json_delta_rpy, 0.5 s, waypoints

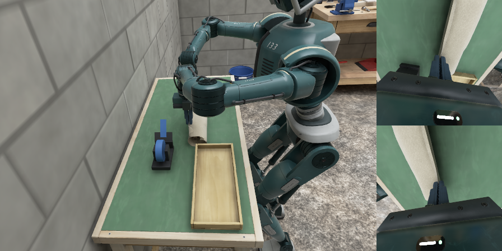R 421 -76 879, -1 1 -100, 100 -1 -1, 2. L 423 74 880, 0 2 -100, -100 2 0, 3. Base. Camera 319 936 1467, 10 -81 -57, -99 -8 -7

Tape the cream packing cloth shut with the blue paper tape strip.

{"right": {"position": {"x": 4.9, "y": 0.4, "z": -6.9}, "rotation": {"roll": 0.0, "pitch": -0.6, "yaw": 0.0}, "grip": 0.11}, "left": {"position": {"x": 4.9, "y": 0.1, "z": -8.0}, "rotation": {"roll": -0.1, "pitch": -0.4, "yaw": 0.1}, "grip": 0.11}, "base": {"forward": -0.5, "left": 0.3, "turn_left": 0.0}}
